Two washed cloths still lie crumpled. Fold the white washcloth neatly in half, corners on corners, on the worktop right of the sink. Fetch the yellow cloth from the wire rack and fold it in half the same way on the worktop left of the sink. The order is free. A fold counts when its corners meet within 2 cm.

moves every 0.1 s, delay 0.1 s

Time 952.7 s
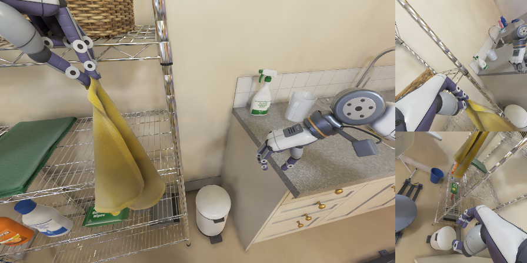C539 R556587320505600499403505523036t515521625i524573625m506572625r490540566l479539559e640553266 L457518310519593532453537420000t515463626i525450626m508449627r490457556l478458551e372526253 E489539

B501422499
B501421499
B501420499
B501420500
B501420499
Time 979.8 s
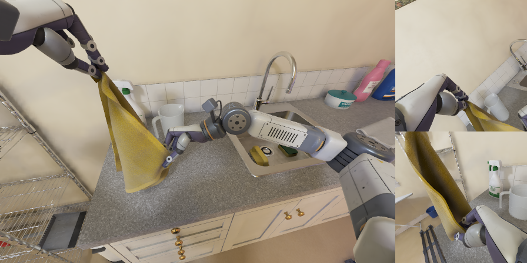C539 R480577319449567447428499569000t516537626i525549625m507550626r490543556l478542551e603566313 L454520320507581558491558419000t515462626i525450626m508449627r490457556l478458551e371523254 E489539

R536466501515505487500 L495508490487498501500e502493496
R534467502516505486500e515464490 L496510491487498501500e502494497
R532467501515504486500 L498513491487498501500e503494500
R531467500515504486500 L499514491487499501500
R530467500515504486500 L501517492487498501500
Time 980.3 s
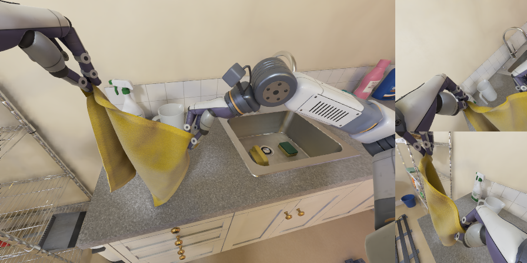C539 R498561321463588470433497574000t516537626i525549625m507550627r490543556l478542551e610549309 L452525315504592539492540409000t514463626i525450626m508449627r490457556l478458551e372520254 E489539

R528467500516504486500 L502519492487498502500
R526468500516504486500 L504521492487498502500
R525468500515505486500 L505521493488498501500i497508497
R524468499515505486500 L505522493488498501500
R522470499514504487500 L505521493488498501500
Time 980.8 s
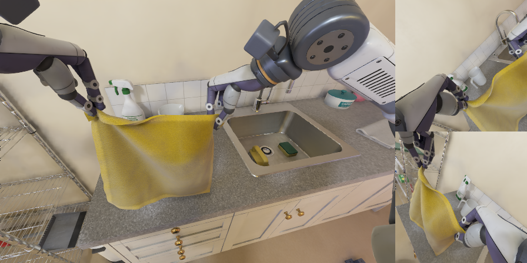C539 R512546322483599497438492578000t515537626i525549625m507550627r490543556l478542551e610536306 L453535310502598519495520402000t514463626i524450626m508449627r490457556l478458551e374519258 E489539

R514481499509503491500 L503514495
R506492500504501496500 L502506498496500500500
R501499501
hold
hold
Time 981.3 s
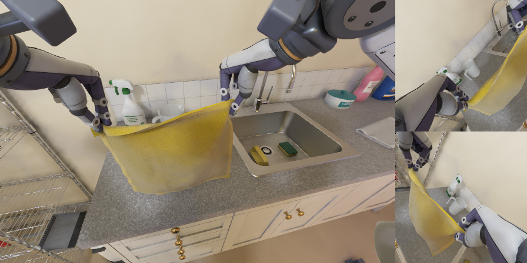C539 R517539322494599508439489579000t515537626i525549625m507550627r490543556l478542551e609532306 L454539308501600510495510401000t514463626i524450626m508449627r490457556l478458551e375519260 E489539

hold
hold
hold
hold
hold
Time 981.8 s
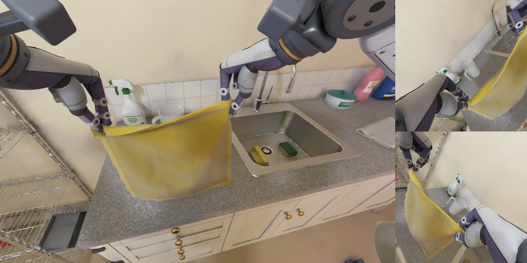C539 R517539322493599508439489579000t515537626i525549625m507550627r490543556l478542551e609532306 L454539308501600510495510401000t514463626i524450626m508449627r490457556l478458551e375519260 E489539

hold
hold
hold
hold
hold
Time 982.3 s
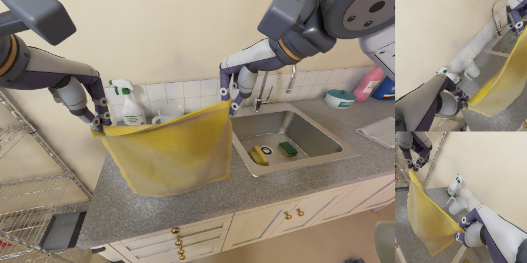C539 R517540322493599508439489579000t515537626i525549625m507550627r490543556l478542551e609532306 L454539308501600510495510401000t514463626i524450626m508449627r490457556l478458551e375519260 E489539

hold
hold
hold
hold
hold
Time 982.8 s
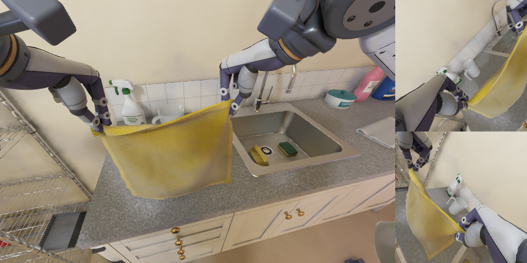C539 R517540322493599508439489579000t515537626i525549625m507550627r490543556l478542551e609532306 L454539308501600510495510401000t514463626i524450626m508449627r490457556l478458551e375519260 E489539

hold
hold
hold
hold
hold
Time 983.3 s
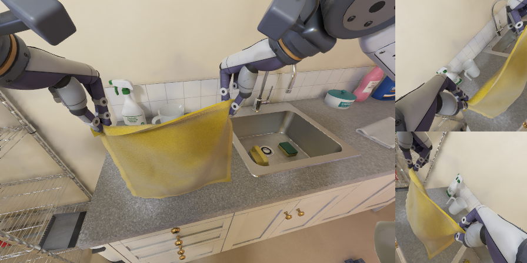C539 R517540322493599508439489579000t515537626i525549625m507550627r490543556l478542551e609532306 L454539308501600510495510401000t514463626i524450626m508449627r490457556l478458551e375519260 E489539

hold
hold
hold
hold
hold
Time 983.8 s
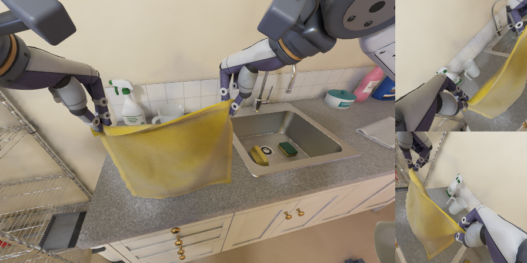C539 R517540322493599508439489579000t515537626i525549625m507550627r490543556l478542551e609532306 L454539308501600510495510401000t514463626i524450626m508449627r490457556l478458551e375519260 E489539

hold
hold
hold
hold
hold
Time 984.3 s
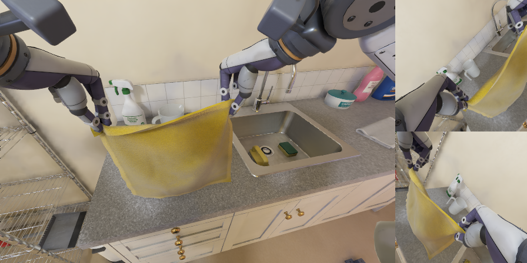C539 R517540322493599508439489579000t515537626i525549625m507550627r490543556l478542551e609532306 L454539308501600510495510401000t514463626i524450626m508449627r490457556l478458551e375519260 E489539

hold
hold
hold
hold
hold
hold
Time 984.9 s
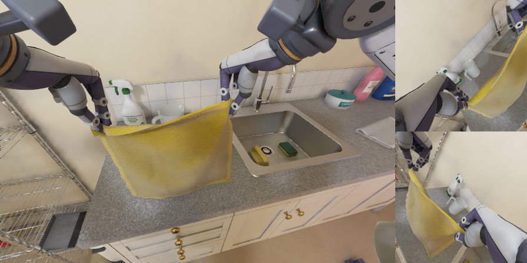C539 R517540322493599508439489579000t515537626i525549625m507550627r490543556l478542551e609532306 L454539308501600510495510401000t514463626i524450626m508449627r490457556l478458551e375519260 E489539

hold
hold
R500515508 L496515508501500500500
R500530518 L492530516
R499538527500501500500 L489538525e490522501
R497533533 L489533532
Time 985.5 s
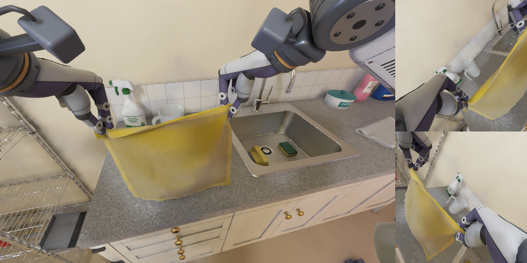C539 R517547327494599508439489579000t515537626i525549625m507550627r490543556l478542551e611538306 L452546312501599511495511401000t514463626i524450626m508449627r490457556l478458551e373525261 E489539

R494524539e497511505 L489523539
R492516545500500500500 L489516544
R490515547 L489515547
R490520546 L489520546
R491526544 L490526544
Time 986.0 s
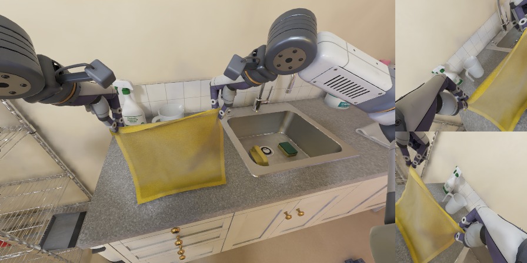C539 R514557346494599508440490579000t515537626i526549625m507550627r490543556l478542551e607544311 L447557332501599510495510401000t514463626i524450626m508449627r490457556l478458551e373532266 E489539

R492530541 L491530540501500500500e503513511
R492534538 L492534538
R492537538502500501500 L492537538502500500500
R492540538 L492540538503500500500
R492542538503500502500e491518507 L491541538503500500500
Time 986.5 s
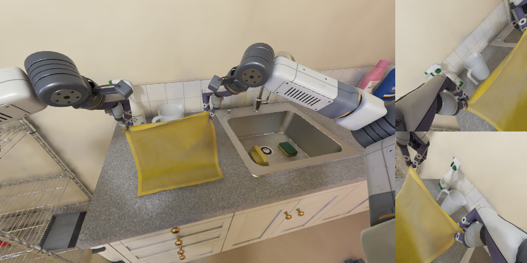C539 R510573366493599509440489579000t515537626i526549625m507550627r490543556l478542551e602552315 L443573351501599511495511401000t514463626i524450626m508449627r490457556l478458551e375540272 E489539

R492542537 L491542537503500500500
R493542536503500502500 L492541537503500500500
R493542537503500502500 L492542537503500500500e508520513
R493542534 L493542534503500500500e509520513
R497537514 L496537514e503517505
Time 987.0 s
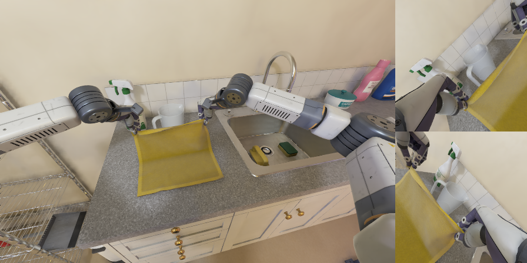C539 R506593383491599512440485578000t515537626i526549625m507550627r490543556l478542551e596561319 L439593369501599515495515401000t514463626i524450626m508449627r490457556l478458551e379550279 E489539

R502531490 L502531491e495516496
R508521468500501500500 L506521468500499499500e488510487
R510514456 L510515455499500500500e487506485
R511511453498500499500 L510512452498500500500
R510511456497500498500 L510511456497500500500
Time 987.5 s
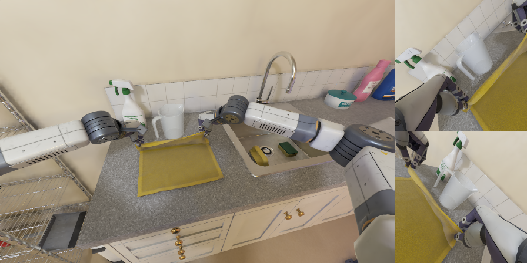C539 R508606374491599513440485579000t515537626i526549625m507550627r490543556l478542551e603566314 L441605360501599516495516401000t514463626i524450626m508449627r490457556l478458551e375555274 E489539

R509511460497500498500 L509511460496500500500
R508510462497500498500 L509510463496500500500
R508509463497500498500e513499489 L508510464497500500500
R507509466e512497490 L508510466497500500500
R504506478498500499500e507499494 L505506478
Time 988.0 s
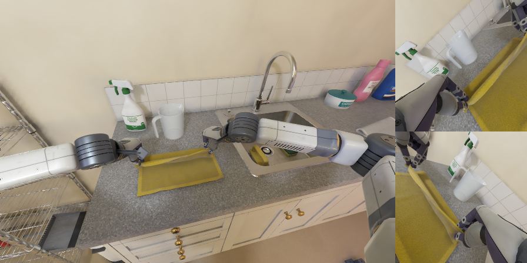C539 R512611355494599508440490580000t515537626i526549625m507550627r490543556l478542551e610567307 L445611341501599511496511401000t514463626i524450626m508449627r490457556l478458551e371558268 E489539

R502503491 L502503491
hold
R500501501
L500500500
hold
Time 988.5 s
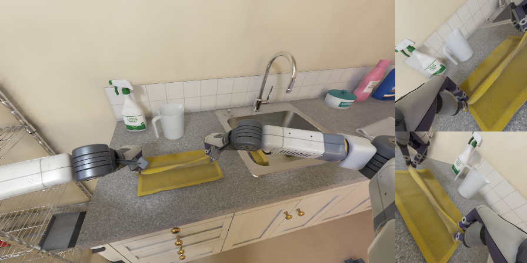C539 R513612350495600507440491580000t515537626i526549625m507550627r490543556l478542551e611567307 L446612337501600510495510401000t514463626i524450626m508449627r490457556l478458551e371558268 E489539

R502501496503500502500 L501501496502500500500
R505504489509500506500 L503502489505500500500
R508505482514499510500 L506503482509500500500e496507492
R509505478516499512500 L507503479511500500500e497508492
R509505478516499513500 L507503479511500500500
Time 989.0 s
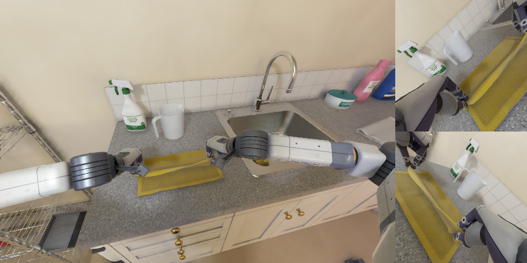C539 R514613347486597519441476577000t515538626i526549626m507550627r490543556l478542551e619570298 L448612332501598518495518402000t514463626i524450626m508449627r490457556l478458551e370560265 E489539

R508507479516500513500 L506504479510500500500
R506506484513500510500 L505503484508500500500
hold
R501500498
L500500501500500500500
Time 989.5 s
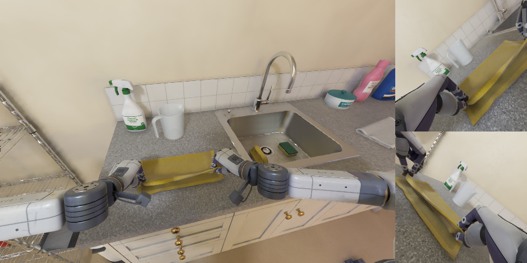C539 R517615340472588537446453570000t515538626i526550626m507550627r490543556l478542551e625574288 L450613326501595530496530405000t514463626i524450626m508449627r490457556l478458551e369565263 E489539

hold
hold
hold
Rt501519493i496491496
Rt501511496i498497499m499498497r500499502l500499501 Lt502488495i499501499m498503496r500501502l500501501
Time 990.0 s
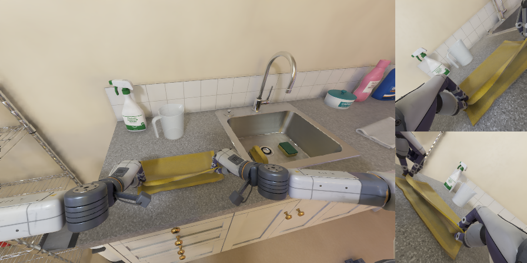C539 R517615340472588537446453570000t516538625i526550626m507550627r490543556l478542551e625574288 L450613326501595530495530405000t514463626i524450626m508449627r490457556l478458551e369565263 E489539

Rt500496499i499510501m499511499r500498506l501498505 Lt501503498i500489501m499490498r500501504l501501502
Rt500485499i499518501m499518499r500497507l501497506 Lt501514498i500481500m499481498r500504507l501502507
Rt500483499i499520499m500520499r500499507l501498507 Lt501517499i499480499m499481499r500502508
Ri499516498m500513500 Lt500514500l500501505
Ri499508498m500505500r500501503l500500502 Lt500506500m499495500l500501502
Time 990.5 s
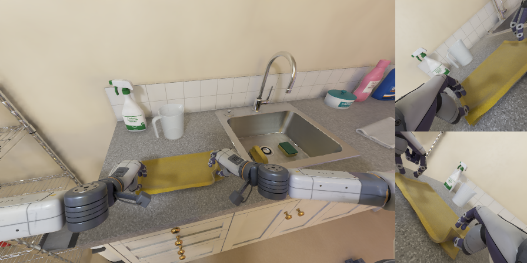C539 R517615340472588537446453570032t515523624i524569626m506571625r490540564l479539558e625574288 L450613326501595530495530405032t515477624i524430625m506429625r490460565l479460558e369565263 E489539

Rt500499500r500500502l500500501 Lt500501500i500499500m500499500l500500501
Lr500500501
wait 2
R504488497t500499500m500501500 L499489497t500501500i500499500
R509476495500499500500 L498477495500501500500
R514468496498498498500 L494467494499504500500
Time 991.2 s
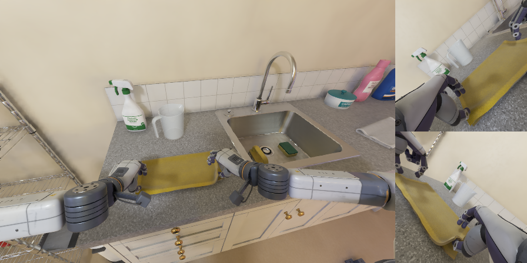C539 R517613339472588537446453570035t515522624i523572625m506572625r490540566l479539559e626571286 L450611325501595530496530405035t515478624i524428625m506428625r490460566l478460559e368563262 E489539

R516468498495496495500 L490467494497508501500
R518467496492493492500 L482467490494512502500
R520465492490490489500 L478467485491516503500
R521464492488489488500 L478465481491518502500
R521464496487489488500 L480464482491518502500
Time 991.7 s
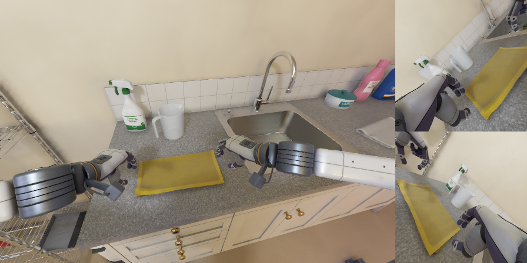C539 R526597336479595525434468568036t515521624i523572625m506572625r490540566l479539559e631559280 L443595320503598521478521405036t515479624i524428625m506428625r490460566l478460559e361552245 E489539

R521465502487489488500 L479465487491518502500
R518468505488489489500 L481468494491518502500e497487479
R511479504491492493500 L487479498493512501500
R504491501 L495491499
R501499499 L499499499499501500500
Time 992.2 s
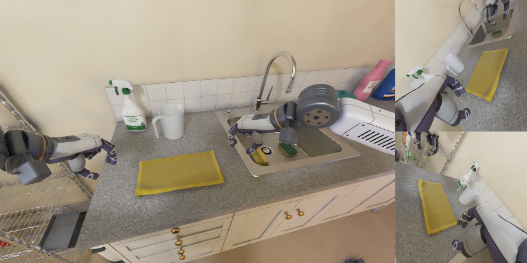C539 R535583336493600506421491560036t515521624i523572625m506572625r490540566l479539559e630555283 L435581315504600508454509412036t515479624i524428625m506428625r490460566l478460559e360547235 E489539

hold
hold
R489515512498508498500 L500501500
R478529523496515496500e479503537
R470538531494519495500e469507548
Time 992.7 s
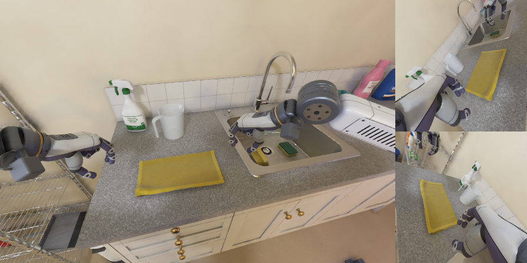C539 R533586339494600504424493565036t515521624i523572625m506572625r490540566l479539559e626556290 L435581315504600508454509412036t515479624i524428625m506428625r490460566l478460559e359547236 E489539

R470537532495520496500
R470537530495521496500
R471537528495520495500
R474536526496518496500
R477534524497515496500
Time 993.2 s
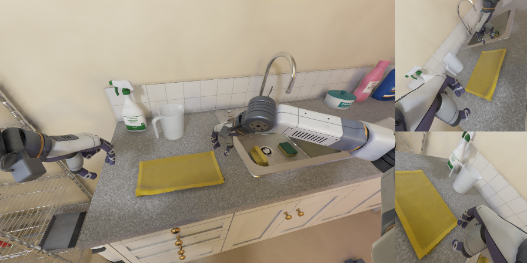C539 R519604353502600495449506586036t515521624i523572625m506572625r490540566l479539559e608562310 L435582315504600508454509412036t515479624i524428625m506428625r490460566l478460559e359547236 E489539

R482533519498509498500e475512518
R486530514e483511511
R493526507e490510505
R497518503
R500509500
